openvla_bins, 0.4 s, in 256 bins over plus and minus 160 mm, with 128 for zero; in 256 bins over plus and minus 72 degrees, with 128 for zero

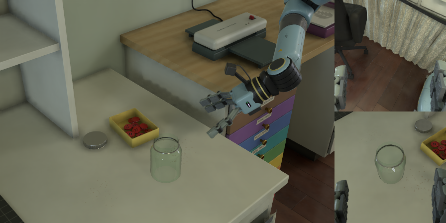R 101 24 1171, -81 50 31, -3 -56 83, 104. L 519 492 625, -79 22 57, 33 -63 70, 104. Camera 862, 1 -83 -56

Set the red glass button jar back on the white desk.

done
